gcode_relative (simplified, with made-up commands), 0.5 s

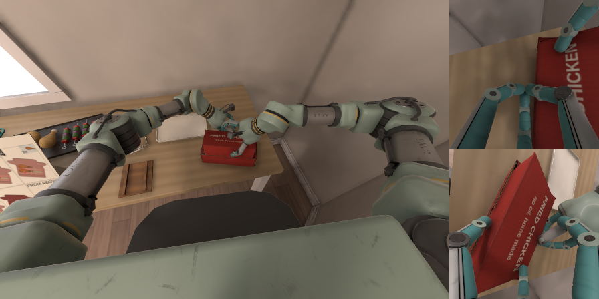R 487 -107 117, 39 38 -84, 92 -26 30, 124, tips 0 -68 147, 60 34 147, -64 35 147. L 583 -112 68, -1 -66 -75, -94 -26 24, 3, tips 0 11 142, 7 -4 144, -8 -3 144. Base. Head -8 56. Camera 98 -10 629, 55 -7 -83, -13 -99 0

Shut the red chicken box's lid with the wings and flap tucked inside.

T1 G91 G1 X-5.0 Y5.2 Z-7.4 A0.0 B0.0 C0.0 S124.5
T1 M100 (middle) 4.7 -1.0 0.3
T2 G91 G1 X0.0 Y0.0 Z0.0 A0.0 B0.0 C0.0 S0.0
T2 M100 (thumb) 0.0 -12.8 -5.5
T2 M100 (index) -14.4 7.9 -10.2
T2 M100 (middle) 14.2 8.5 -10.4
